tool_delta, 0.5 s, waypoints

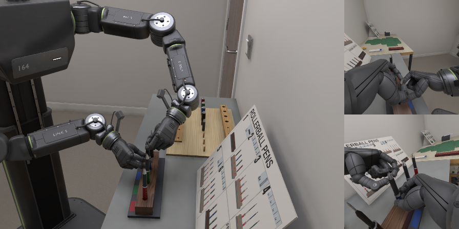R -65 544 721, 83 53 17, 19 0 -98, 7, tips 13 28 105, 19 47 106, 6 49 105, -8 36 47, -18 35 43. L -68 490 721, -67 75 0, 2 2 100, 6, tips 15 -26 90, 15 -50 92, 6 -38 52, -9 -36 47, -18 -35 43. Base. Camera 616, 1 46 89, 100 -2 0

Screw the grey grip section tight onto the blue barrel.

R499500499500500500493t500519493i498489495m499491496r500500500l500500500 L514500485500500500508t499504500i499492500m499501509r500502506l500502505 B500500500
